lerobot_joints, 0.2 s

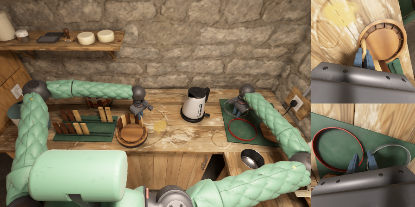R joints 120 82 -123 88 -87 86 -103, 681 -775 982, 0 0 -100, 95 31 0, 26. L joints 105 18 -102 108 101 -79 129, 653 -115 1023, 0 0 -100, -67 75 0, 8. Torso joints 643. Base. Camera -91 -176 1873, 71 -4 -70, -5 -100 0
{"right_j1.pos": 120.1, "right_j2.pos": 82.2, "right_j3.pos": -123.4, "right_j4.pos": 88.4, "right_j5.pos": -86.5, "right_j6.pos": 86.1, "right_j7.pos": -103.3, "right_grip.pos": 24, "left_j1.pos": 105.3, "left_j2.pos": 18.5, "left_j3.pos": -101.8, "left_j4.pos": 107.8, "left_j5.pos": 101.5, "left_j6.pos": -79.1, "left_j7.pos": 128.6, "left_grip.pos": 8, "t1.pos": 643.1, "forward.pos": 0.0, "left.pos": 0.0, "turn_left.pos": 0.0}

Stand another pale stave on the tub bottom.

{"right_j1.pos": 120.1, "right_j2.pos": 82.2, "right_j3.pos": -123.4, "right_j4.pos": 88.4, "right_j5.pos": -86.5, "right_j6.pos": 86.1, "right_j7.pos": -103.3, "right_grip.pos": 24, "left_j1.pos": 104.9, "left_j2.pos": 18.4, "left_j3.pos": -102.0, "left_j4.pos": 107.7, "left_j5.pos": 101.2, "left_j6.pos": -78.9, "left_j7.pos": 128.6, "left_grip.pos": 0, "t1.pos": 643.1, "forward.pos": 0.0, "left.pos": 0.0, "turn_left.pos": 0.0}
